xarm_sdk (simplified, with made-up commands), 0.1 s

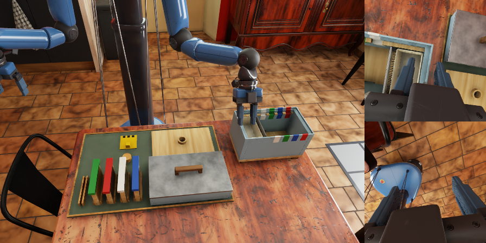R 364 -376 202, 0 0 -100, 0 -100 0, 94. L 429 553 191, 49 10 -87, 20 -98 0, 38. Base. Camera 1110 353 843, -71 -4 -70, -8 100 2
right.set_servo_cartesian([364.4, -375.7, 201.8, 180.0, 0.0, 0.0])
right.set_gripper_position(850)
left.set_servo_cartesian([429.3, 552.5, 191.4, 179.9, -29.8, 11.6])
left.set_gripper_position(342)
base.move(0.0, 0.0, 0.0)

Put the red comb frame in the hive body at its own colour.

right.set_servo_cartesian([364.4, -375.8, 201.7, 180.0, 0.0, 0.0])
left.set_servo_cartesian([450.7, 503.0, 187.9, 179.9, -29.3, 11.5])
base.move(-0.1, -0.1, 0.0)
